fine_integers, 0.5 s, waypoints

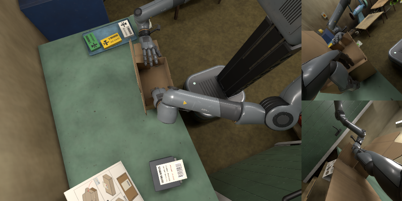R 526 -165 799, 14 64 -76, 15 74 65, 29, tips 58 103 74, 33 144 95, 6 153 102, -22 144 97. L 566 79 836, 1 0 -100, 12 99 0, 51, tips 17 -13 124, 27 -81 125, 6 -80 125, -16 -80 121. Base. Camera 698 296 1657, -10 -28 -96, -93 36 -1
52609,-16531,79857,2975,28558,10616,2862,5783,10328,7371,3348,14397,9518,560,15281,10177,-2187,14414,9691,56647,7856,83630,1818,31287,-71,5106,1694,-1297,12367,2661,-8058,12486,560,-8048,12459,-1558,-8037,12115,0,0,0

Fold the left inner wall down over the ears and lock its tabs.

52457,-16703,78255,3342,29045,10111,2486,5765,10336,7369,3248,13597,10418,560,15298,10157,-1992,12859,11145,56985,8467,83408,1681,31277,-347,4405,1698,-2015,12372,2642,-8056,12496,560,-8030,12371,-1532,-7853,12125,0,0,-1
